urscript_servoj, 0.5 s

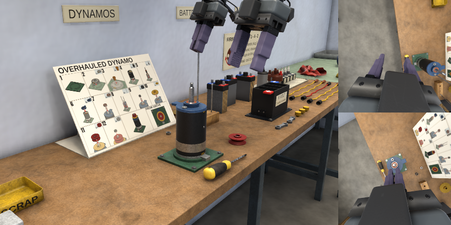R joints 57 32 -102 117 -46 -53 116, 339 -30 330, 34 26 -90, 58 -81 -1, 8. L joints 3 52 -74 131 60 -85 49, 265 239 327, 31 18 -94, 50 -87 0, 56. Torso joints 774. Base. Camera 424 893 427, 0 -95 -30, -100 1 -1
servoj([0.9954, 0.5662, -1.7779, 2.0474, -0.7987, -0.9262, 2.0161]) # right
rq_move(234) # right
servoj([0.0456, 0.9032, -1.2880, 2.2826, 1.0503, -1.4841, 0.8509]) # left
rq_move(103) # left
set_torso([0.774])
set_base([0.000, 0.000, 0.0000])

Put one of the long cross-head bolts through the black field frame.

servoj([0.9604, 0.5379, -1.9055, 1.9126, -0.5154, -0.8948, 1.8164]) # right
rq_move(255) # right
servoj([0.0584, 0.9103, -1.3010, 2.2891, 1.0444, -1.4898, 0.8652]) # left
set_torso([0.772])
set_base([0.000, 0.000, -0.0001])
